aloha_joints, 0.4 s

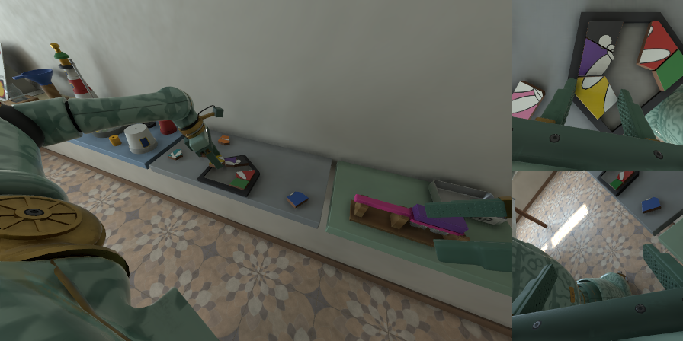R joints 72 32 -31 116 -106 106 -32, 434 -54 229, -19 80 -57, 92 -6 -39, 110. L joints 58 90 -50 108 116 -75 0, 487 449 46, 30 -22 -93, -59 -80 0, 53. Torso joints 198. Camera 196 52 435, 57 46 -68, 62 -78 0
[1.021, 1.569, -0.868, 1.878, 2.032, -1.304, 0.000, 0.48, 1.258, 0.555, -0.547, 2.024, -1.843, 1.856, -0.559, 1.00, 0.198]

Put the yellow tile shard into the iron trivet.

[1.008, 1.568, -0.878, 1.882, 2.014, -1.278, -0.005, 0.44, 1.258, 0.555, -0.547, 2.024, -1.843, 1.856, -0.559, 1.00, 0.198]
